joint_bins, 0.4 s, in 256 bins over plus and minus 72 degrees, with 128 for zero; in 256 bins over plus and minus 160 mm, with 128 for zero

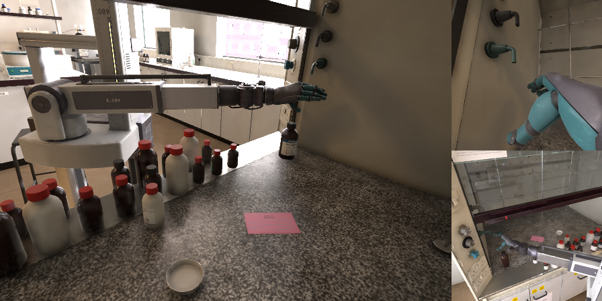R joints -94 93 171 90 13 -57, 16 881 226, -19 87 -46, 53 49 69, 93, tips 15 -10 122, 21 103 119, 4 105 123, -13 105 119, -28 102 98. Torso joints 592. Camera 884 568 410, -91 2 -41, 0 100 5

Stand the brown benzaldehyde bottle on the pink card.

141 129 145 110 83 112 255 128 128 128 128 128 128 128 128 128 128 128 128 128 128 128 128
